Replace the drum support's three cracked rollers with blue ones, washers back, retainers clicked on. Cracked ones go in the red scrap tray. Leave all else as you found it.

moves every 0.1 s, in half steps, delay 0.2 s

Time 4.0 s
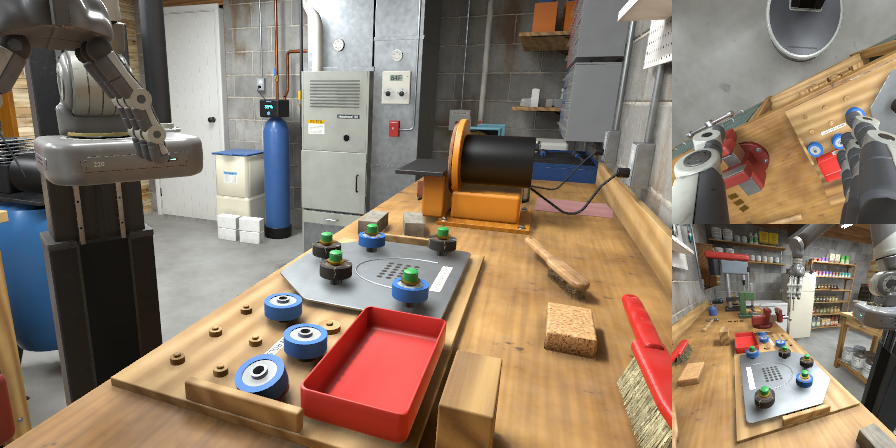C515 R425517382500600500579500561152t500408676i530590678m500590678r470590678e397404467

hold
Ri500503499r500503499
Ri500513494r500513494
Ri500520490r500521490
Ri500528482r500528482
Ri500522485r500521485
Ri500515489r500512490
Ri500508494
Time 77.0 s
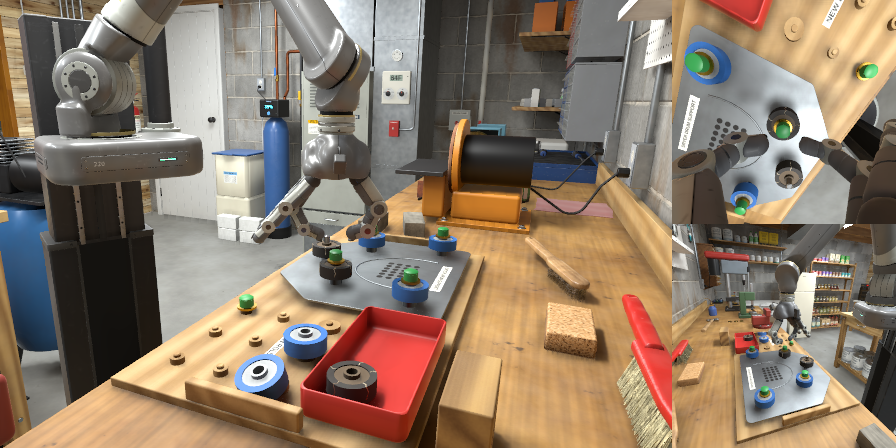C515 R500560442500600500400500500036t500470658i530624657m500528660r470623658e445422488

R500544500
R500536500t500503500m500496500
R498520499t500504500m500495500
R498506499t500504500m500495500
Rt500504500m500495500
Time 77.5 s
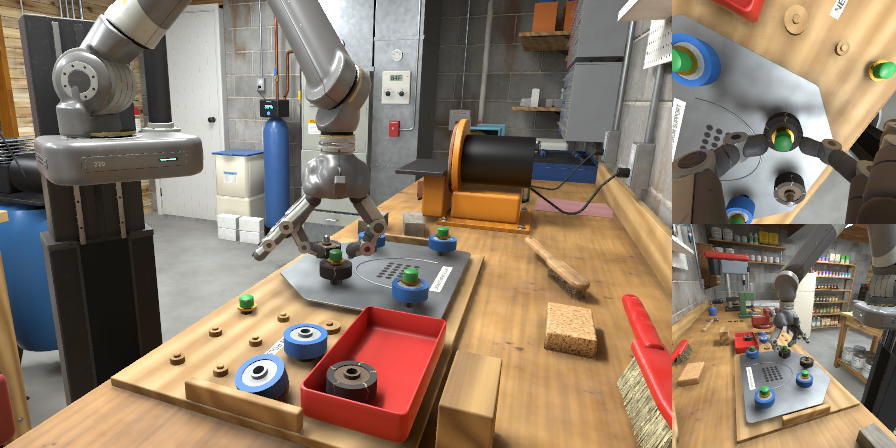C515 R500569442500600500400500500033t500470658i530624657m500527660r470623658e450427486

Rm500495500
Rt500503500m500495500
R500500500t500503500m500495500
Rt500504500m500495500
Rt500501500m500499500
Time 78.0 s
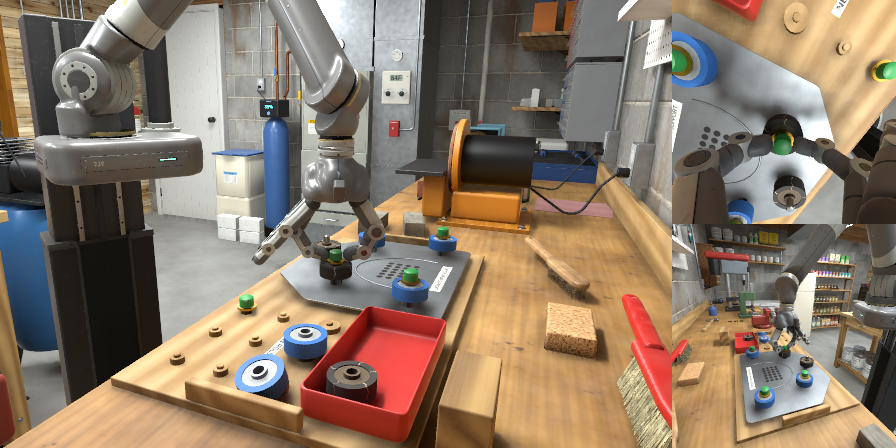C515 R500569442500600500400500500021t500475658i530624657m500520660r470623658e450427486

Rt500502498i500499501m500495497r500500499
Rt500506496i500495504m500489494r500496503
R500498500t500509495i500492506m500484491r500492506
R500486500i500492506m500485492r500492506
R500470500t500510495i500492506m500483492r500495504
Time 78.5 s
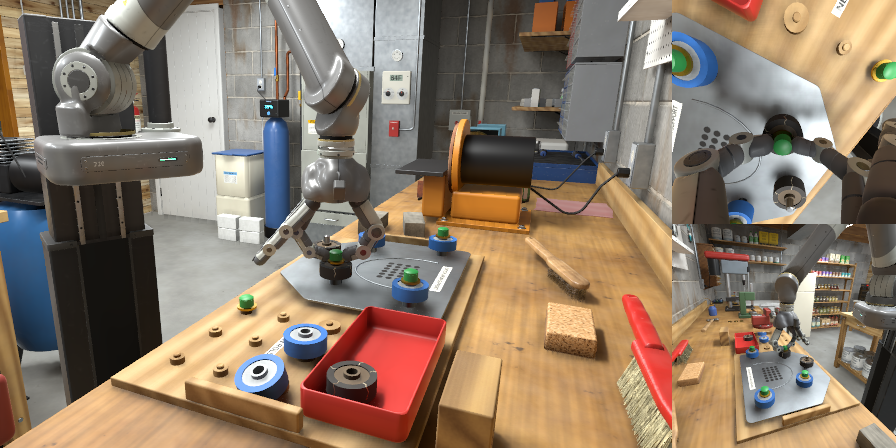C515 R500569442500600500400500500020t500476658i530620661m500519660r470616664e450427486

R500466500i500492505r500498502
R498468499i500492505
R485474486i500492505m500484491r500499500
R470480470i500492505r500499501
R449490449i500492505r500497502
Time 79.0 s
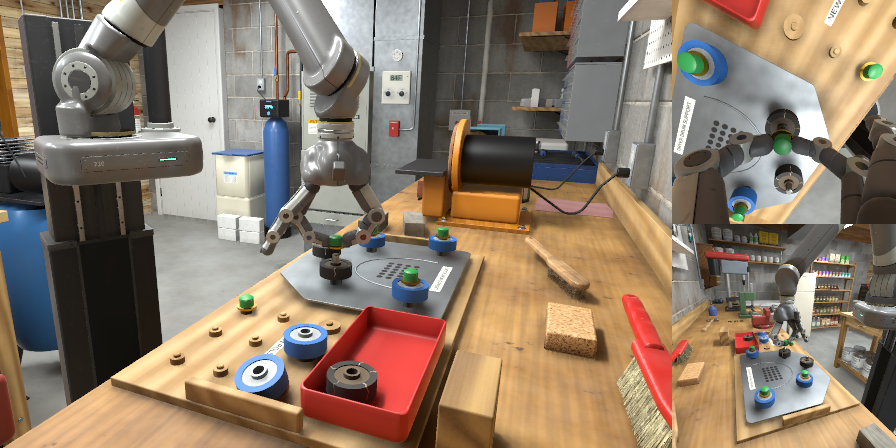C515 R499561441500600500400500500020t500475659i530608669m500518661r470609670e445423487

R434500435502498501500i500492504r500495503
R429506429i500491504r500498501
R427510427
R429514429500498500500i500496502r500498501e481498448
R427518430e483502447
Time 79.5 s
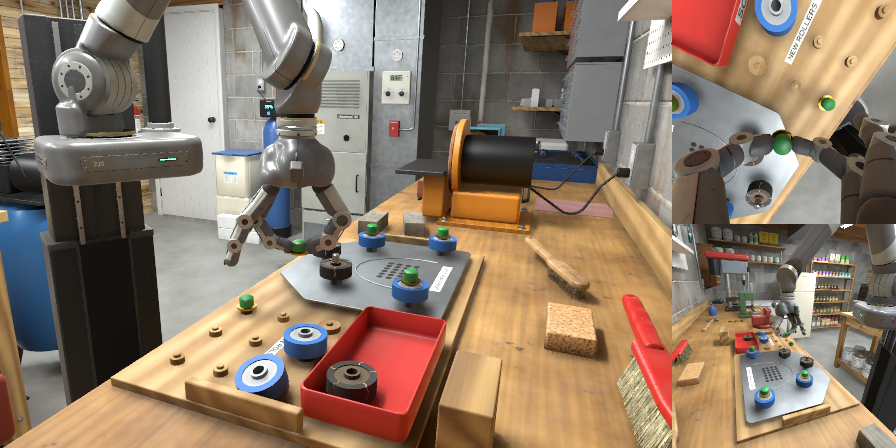C515 R482561423500600500400500499020t500475659i530596675m500518661r470605672e440420477

R427522430e487506448
R431526433499498502500r500497501e490510447
R442530441e495514451
R454532455r500497501
R472526471r500496502
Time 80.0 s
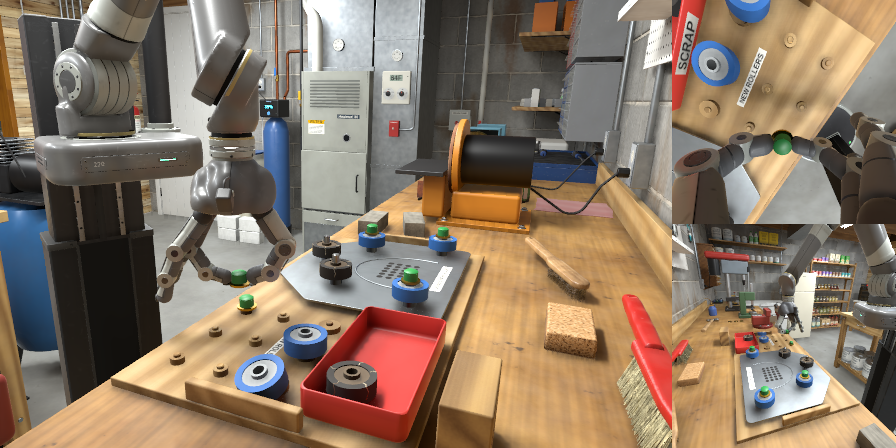C515 R463568405500600501400500497020t500475659i530595676m500518661r470601674e437422461

R485520486r500495502
R495512494
R497508498
hold
hold
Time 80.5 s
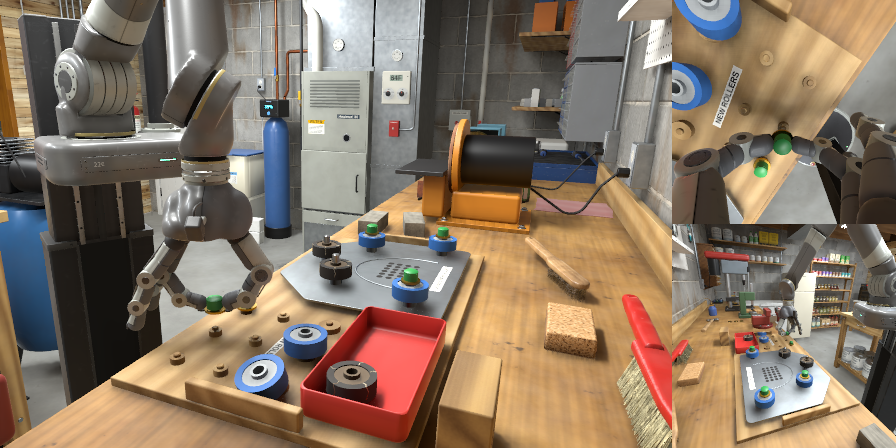C515 R458573400500600500400500497020t500475659i530595676m500518661r470595676e437425456

hold
R500516500
R499532502
R500532500
R502522501
R502510501
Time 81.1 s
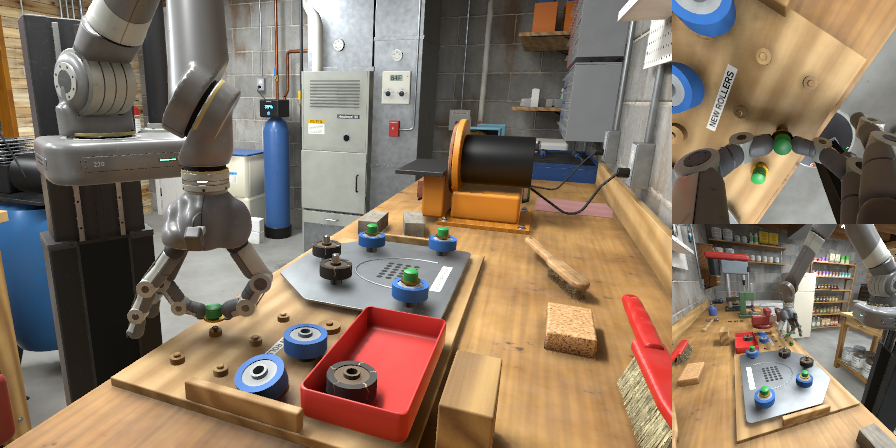C515 R458578400499600500400499497020t500475659i530595676m500518661r470595676e439428453

R499502502
hold
hold
R499500502500498500500t500508496m500487493r500499500
R500500500500496500500t500503499m500495498r500499500
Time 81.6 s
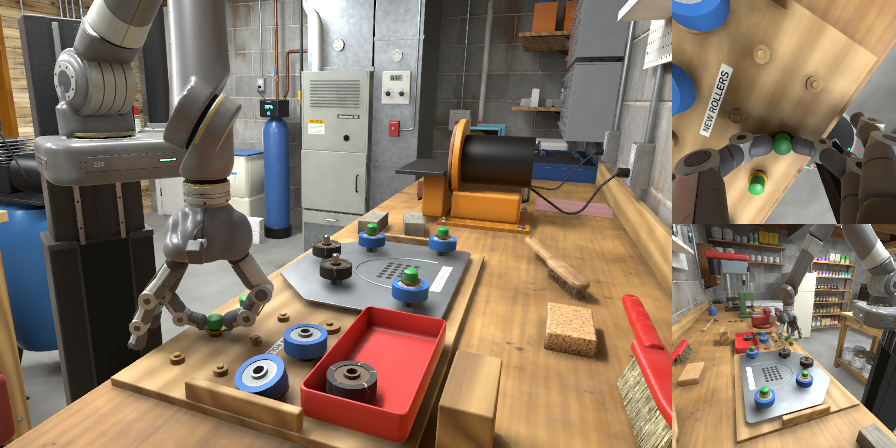C515 R458580400500600500400500497020t500475659i530595676m500518661r470595676e440429453

R500500500500496500500t500499500m500501500r500501500
Rt500498500m500502500r500501500
Rt500496500m500504500
R500496500t500495500m500505500
R500482500500502500500t500494500i500514493m500509500r500514492
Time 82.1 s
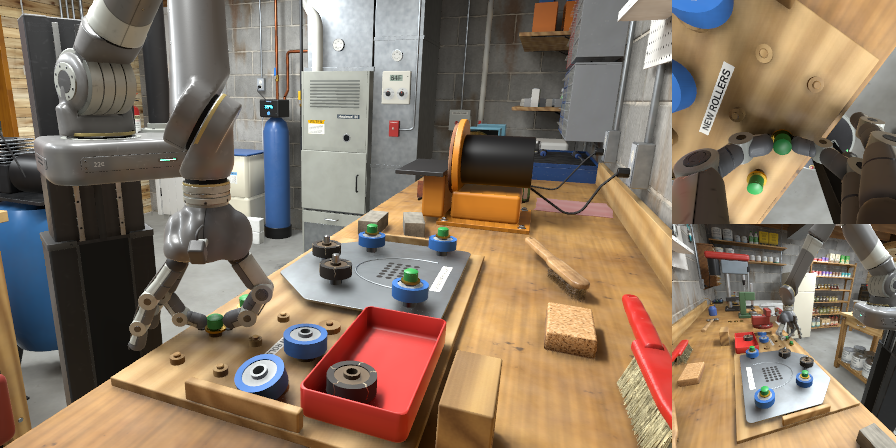C515 R458580401500600500400500495023t500474659i530595676m500520661r470596676e439429452

R500464500500504500500t500496499i500517491r500517491
R500446500i500517490m500505499r500517490
R499438502i500516489r500516489
R500460500i500514490r500513490
R500488500t500500501i500511492r500510492
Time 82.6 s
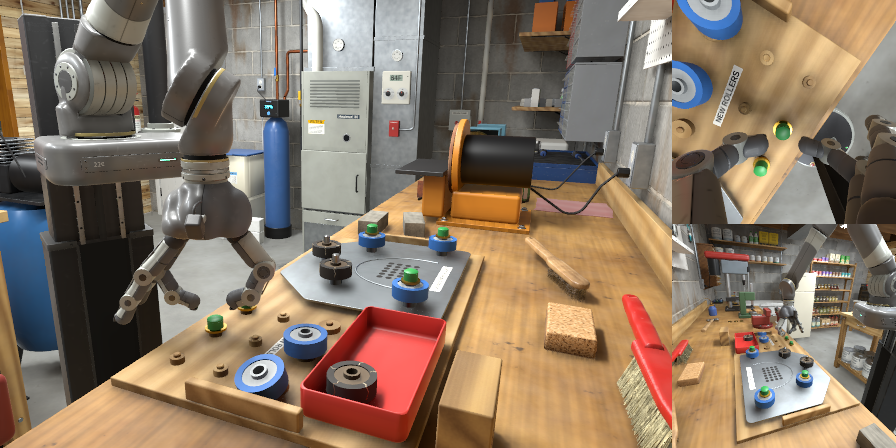C515 R458569401500600500400500496036t500469657i530613666m500528660r470614666e435423458

hold
Rt500501500i500502498r500502498
hold
Rt500493507i500502498m500508507r500501499
Rt500477517i500504497m500527517
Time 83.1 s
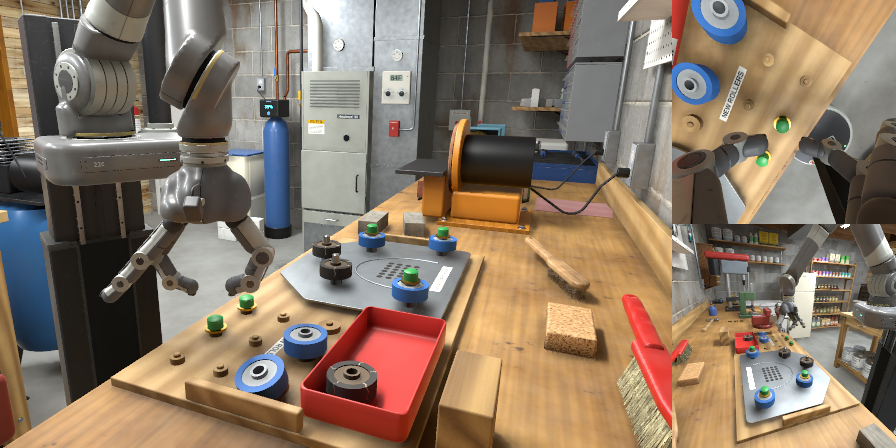C515 R458567401500600500400500496036t500469658i530622659m500528660r470624658e435422459

Rt500456520m500548519
Rt500447512i500502498m500553511
Rt500463504
Rt500479499m500518498
Rt500489498
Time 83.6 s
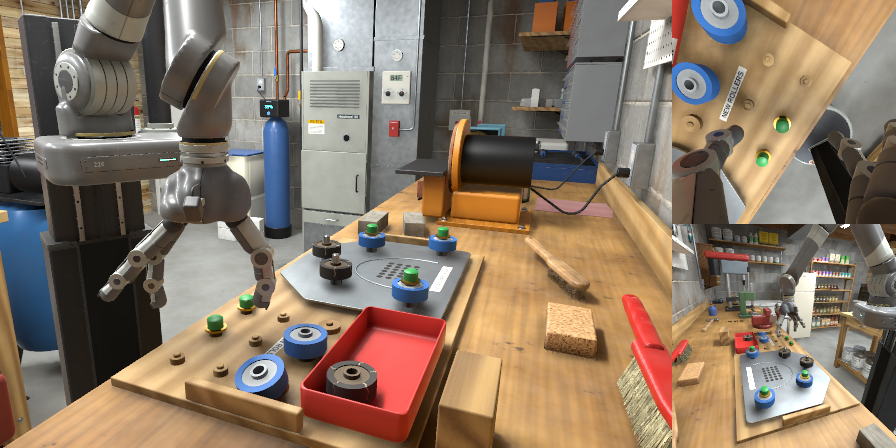C515 R458567401500600500400500496144t500418678i530625657m500585679r470624657e435422459

hold
R502498501t500501499m500496500
R510486510500496500500t500511499m500488500
R523472522500492500500
R543468543500484500500t500509498m500490499
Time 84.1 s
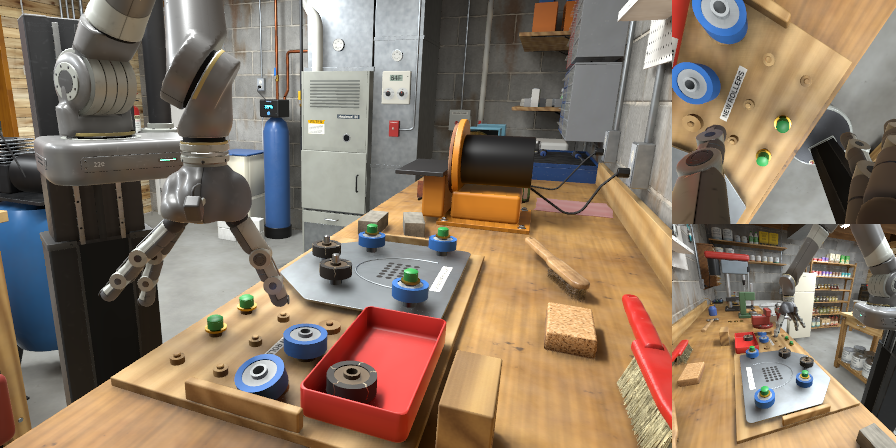C515 R459566401500600500400500495149t500413677i530625657m500585679r470624657e435421460

R560472560500476500500t500508499m500490499
R569478567500474500500t500507500m500489500
R573482570500472500500t500507500m500488500
R573486570500472500500t500507500m500488500
R573490570501472498500t500507500m500488500
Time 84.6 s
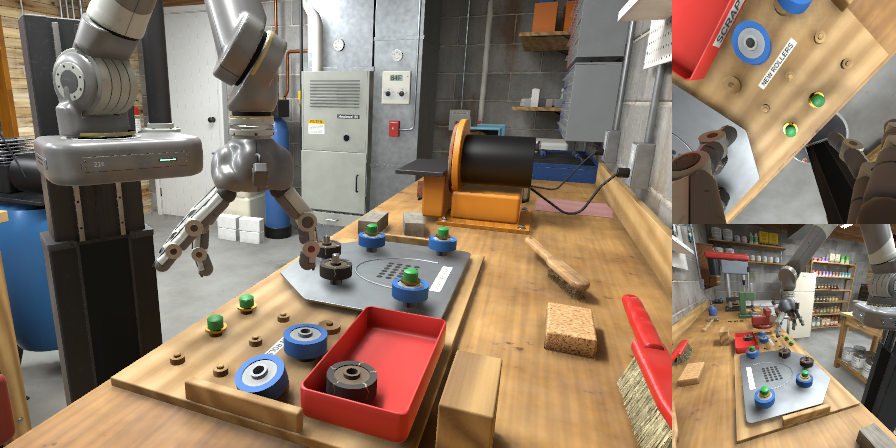C515 R475559417500600500404500473119t500425676i530625657m500568678r470624657e435418472

R574496571503472500500t500507500m500488500
R570498570502472501500t500508500m500488500
R563502563500474500500t500509500m500488500
R553506550501480498500t500509500m500489500
R535508534501488498500t500510500m500495500
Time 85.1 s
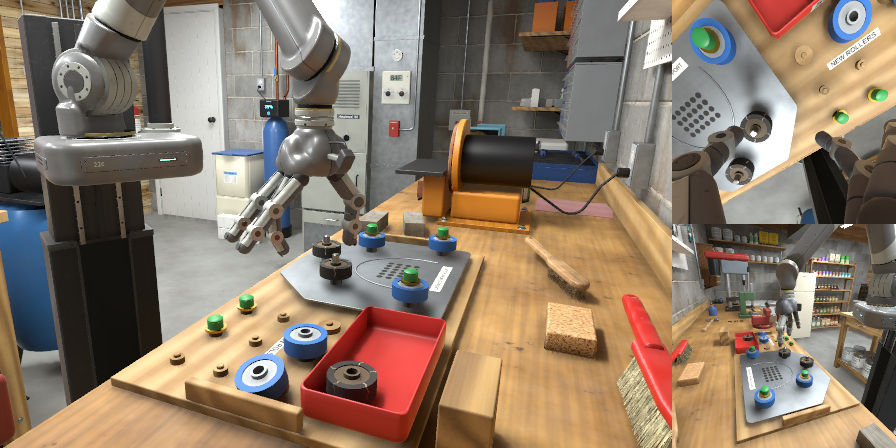C515 R495558436499600500414499449092t500435676i530625657m500550678r470624657e440419480

R520508517501492498500t500510500m500496500
R508508509t500510500
R502506504t500509500
R502504501t500500499m500498500
Rt500503499i500498502m500491499r500498502
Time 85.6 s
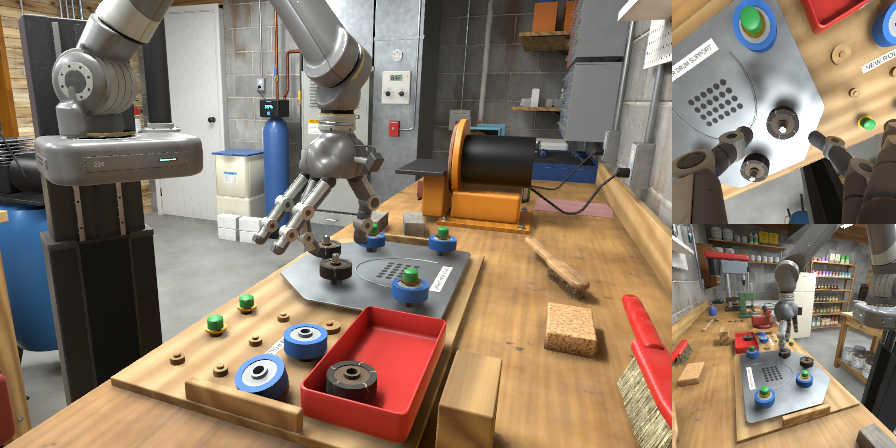C515 R501560442500600500418500443072t500448676i530625657m500543678r470624657e442421481

Rt500503500i500500499m500499500r500501500
Rt500505500i500500499m500501500
R498502499t500505500i500501499
R498520499t500504500
R500540500
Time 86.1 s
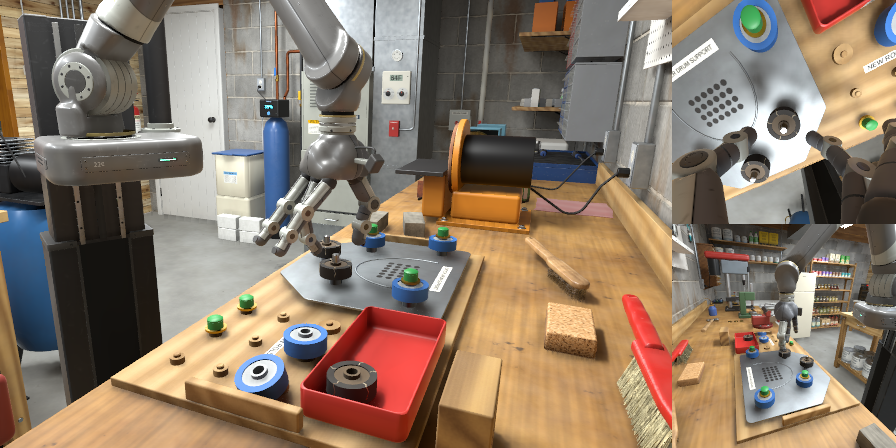C515 R501560442500600501418500443066t500452676i530624657m500541678r470624657e443421481

R500546500
R500540500t500504500m500496500
R498522499498500499500t500510500m500495500
R500508500t500505500
Rt500505500m500495500
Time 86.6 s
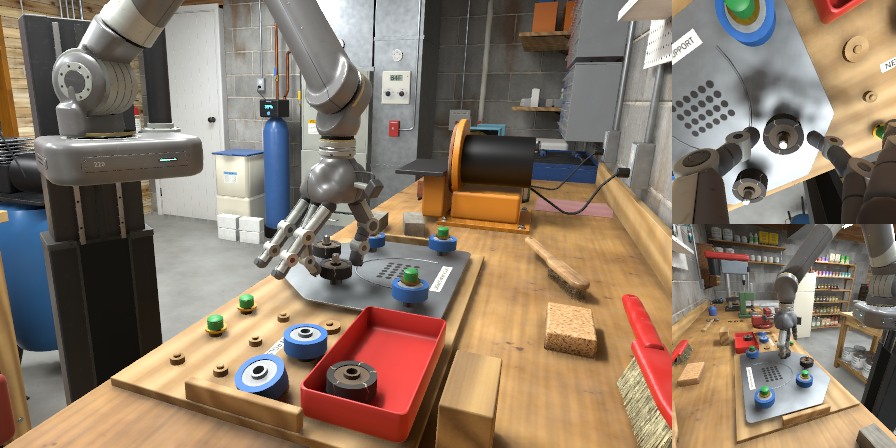C515 R501570442500600500418500443059t500457676i530625657m500540678r470624658e448426479

Rt500500499m500495500
Rt500507499i500498502m500491499r500499500
Rt500513497i500493506m500482495r500496504
Rt500520495m500474492r500492506
Rt500518495i500492506r500492506
R498496499t500519495i500492506m500474492r500492506
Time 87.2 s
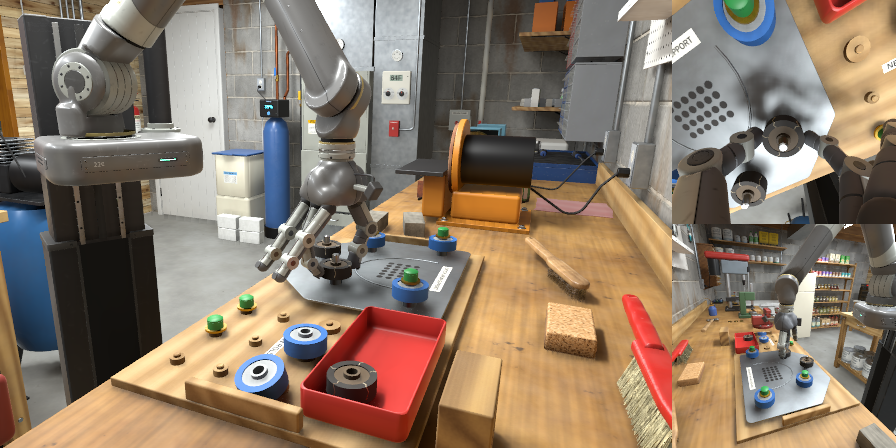C515 R501570442500600500418500443050t500462676i530621660m500535678r470620661e448426479

R498484499i500492506r500492505
R500468500i500492505r500492505
R499454502i500492505r500492505
R498448499i500492505m500473492r500492505
R498454499i500492505r500492505
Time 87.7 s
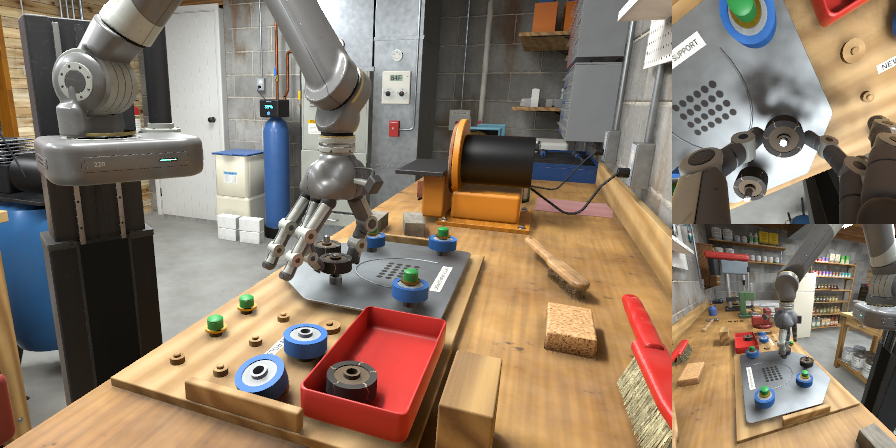C515 R501565442500600500418500443049t500463675i530609669m500535678r470608670e445423481

R500464497i500492505
R504472481500494503500
R511480458498490503500
R520488430495484506500
R525492411494480508500
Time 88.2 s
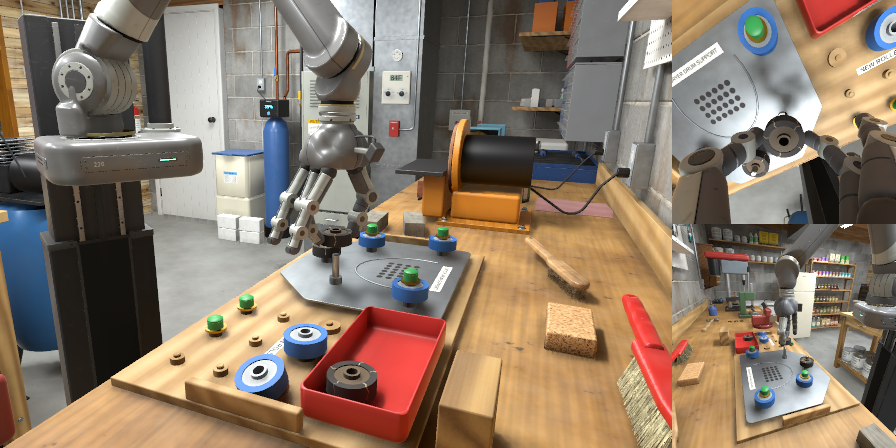C515 R501555439499600499420499440049t500463675i530599675m500535678r470599675e441420480

R526498402494478508500
R526502402492476507500
R526504402492478507500
R525504404491478506500
R525508404492476504500
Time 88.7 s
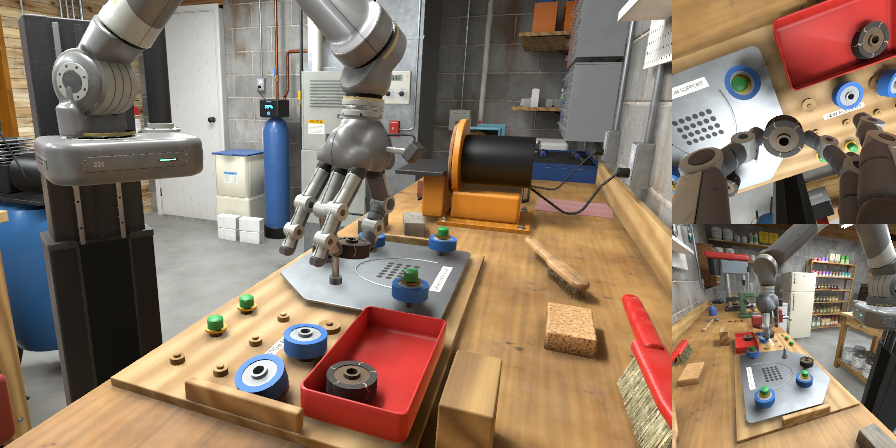C515 R508554414493599493434490426049t500463675i530598675m500535678r470599675e451431469

R525510404492478504500
R525514401490478503500
R525516406490478503500
R521518418490480503500
R517520435492484501500
